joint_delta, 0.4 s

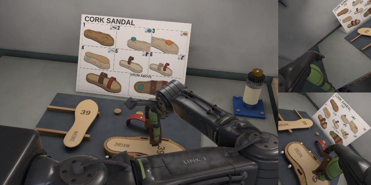R joints 87 69 -97 110 69 -47 29, 495 -284 96, -1 1 -100, 94 34 0, 71, tips 15 5 125, 23 91 126, 6 91 125, -10 42 56, -22 41 51. L joints -2 107 17 125 88 -64 44, 409 341 268, 0 0 -100, -100 0 0, 96, tips 15 12 123, 21 -106 124, 4 -106 125, -13 -107 122, -28 -104 102. Torso joints 411. Base. Camera -274 -358 790, 80 12 -59, 16 -99 1

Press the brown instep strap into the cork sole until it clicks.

R501478487592333385822486t501519500i499491501m500491500r500500500l500500500 L500500500500499500500500 B500500500
